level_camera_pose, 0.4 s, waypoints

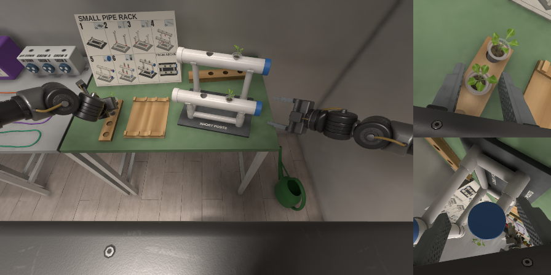R 249 536 440, -68 42 60, -14 72 -68, 80. L -416 596 516, -23 72 65, 94 0 34, 41. Base. Head 0 59. Camera 663, 0 85 52, 100 0 0
R562634360432542560486572432080 L396649379477572565594500534041 B500500500 E500500

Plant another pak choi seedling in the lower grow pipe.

R562634360432543559486572432080 L396654380477572565594499534041
